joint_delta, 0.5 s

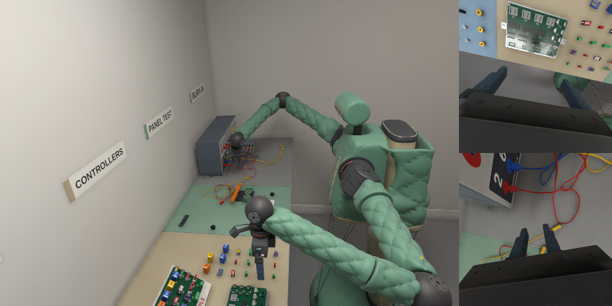R joints 117 46 -120 114 83 -90 130, 742 -289 144, 17 -40 -90, -92 -40 0, 31. L joints 117 103 -92 116 -85 113 -165, 456 700 255, 0 0 -100, 0 -100 0, 110. Torso joints 573. Base. Camera 341 1438 987, 23 -89 -40, -97 -20 -10

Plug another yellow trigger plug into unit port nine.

R457423513481577466752500 L500500501501501501501500 B500500500
